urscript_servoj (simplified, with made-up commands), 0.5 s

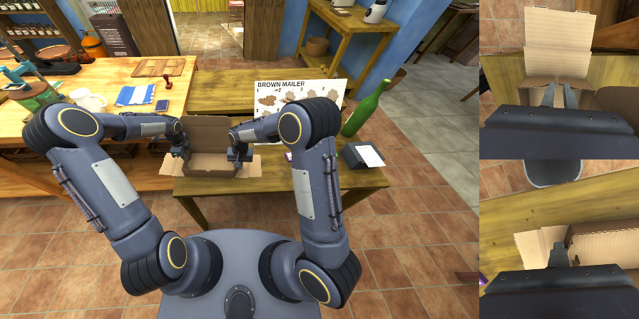R joints -35 55 -11 89 -12 47 38, 466 15 53, -1 0 -100, 1 100 0, 0. L joints 19 39 14 93 -38 49 -74, 510 290 62, 5 0 -100, 100 0 5, 16. Torso joints 585. Base. Head 2 54. Camera 43 2 705, 58 2 -81, 4 -100 0
right: servoj([-0.6070, 0.9529, -0.1869, 1.5619, -0.2135, 0.8193, 0.6559])
right: rq_move(255)
left: servoj([0.3281, 0.6789, 0.2373, 1.6225, -0.6658, 0.8595, -1.2876])
left: rq_move(217)
set_torso([0.585])
set_base([0.000, 0.000, 0.0000])
set_head([0.0352, 0.9503])

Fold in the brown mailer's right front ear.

right: servoj([-0.7064, 1.0393, -0.1675, 1.4508, -0.1846, 0.8710, 0.7509])
right: rq_move(254)
left: servoj([0.3336, 0.7089, 0.2309, 1.6151, -0.6687, 0.8507, -1.2909])
left: rq_move(215)
set_torso([0.584])
set_base([0.000, 0.000, -0.0001])
set_head([0.0373, 0.9495])
